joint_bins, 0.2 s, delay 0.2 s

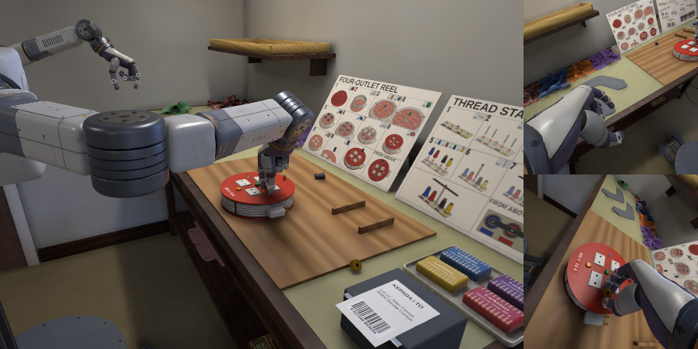R joints 86 63 -87 81 119 -67 -59, 574 -338 874, 1 0 -100, 34 94 0, 14, tips 15 31 125, 24 60 125, 6 59 125, -10 42 56, -22 42 51. L joints 70 96 -49 116 114 -68 16, 422 360 1030, -10 -36 -93, -97 23 2, 27, tips 15 -14 124, 21 -77 125, 6 -34 76, -9 -32 67, -20 -34 61. Torso joints 588. Base. Camera 162 -966 1225, 49 78 -39, 85 -53 0

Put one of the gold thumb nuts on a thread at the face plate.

129 133 126 137 121 139 148 0 128 128 128 128 128 128 128 128 128 128 128 128 128 128 128 128 128 128 128 128 128 128 71 128 128 128 128 128 128 128 128 128 128 128 128 128 128 128 128 128 128 128
